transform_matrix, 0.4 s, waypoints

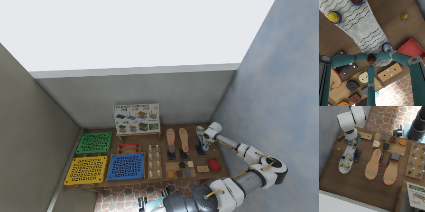R 380 -558 949, 0 0 -100, -98 -20 0, 23, tips 0 -18 199, 15 9 199, -16 8 199. Base. Camera 48 -35 2033, 63 -18 -75, -28 -96 -1
matrix: 0.197 -0.980 -0.004 0.380 -0.980 -0.197 0.004 -0.558 -0.004 0.004 -1.000 0.949; gripper: 0.023; thumb: 0.000 -0.018 0.199; index: 0.015 0.009 0.199; middle: -0.016 0.008 0.199
base: 0.000 0.000 0.000

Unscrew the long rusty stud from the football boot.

matrix: -0.343 -0.939 0.002 0.381 -0.939 0.343 0.003 -0.558 -0.003 -0.001 -1.000 0.952; gripper: 0.025; thumb: 0.000 -0.019 0.200; index: 0.017 0.010 0.199; middle: -0.017 0.009 0.199
